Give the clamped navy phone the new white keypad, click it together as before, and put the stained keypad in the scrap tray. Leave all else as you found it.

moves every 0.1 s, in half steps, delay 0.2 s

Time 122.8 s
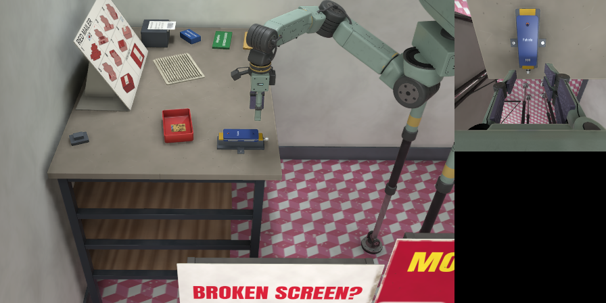C541 R529730566500600500500500600052e589684633

hold
hold
hold
hold
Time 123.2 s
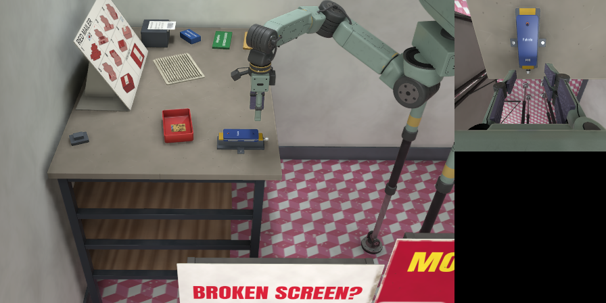C541 R529730566500600500500500600052e589684633

hold
hold
hold
hold
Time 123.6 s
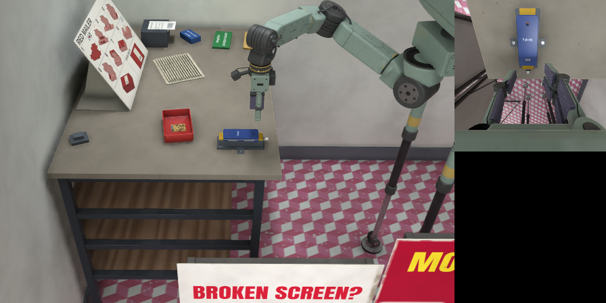C541 R529730566500600500500500600052e589684633

done
